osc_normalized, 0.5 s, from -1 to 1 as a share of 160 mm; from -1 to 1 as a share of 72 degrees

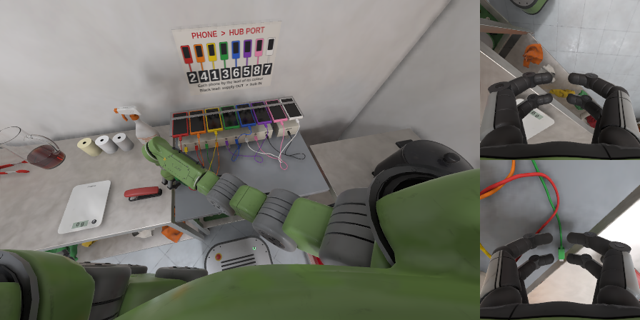R 481 207 22, -1 0 -100, -67 75 0, 19, tips 18 -17 131, 18 17 130, -18 18 130, -18 -17 130. L 175 555 103, 0 0 -100, -71 71 0, 21, tips 18 18 131, 18 -18 130, -18 -19 130, -18 19 131. Base. Camera 99 -12 737, 52 -11 -85, -20 -98 0

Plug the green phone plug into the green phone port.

[0.027, 0.026, -0.137, -0.003, 0.001, 0.002, 0.70, 0.000, 0.000, 0.000, 0.000, 0.000, 0.000, 0.000, 0.000, 0.000, 0.000, 0.000, 0.000, 0.000, 0.000, 0.000, 0.000, 0.000, 0.000, 0.68, 0.000, 0.000, 0.000, 0.000, 0.000, 0.000, 0.000, 0.000, 0.000, 0.000, 0.000, 0.000, 0.000, 0.000, 0.000]
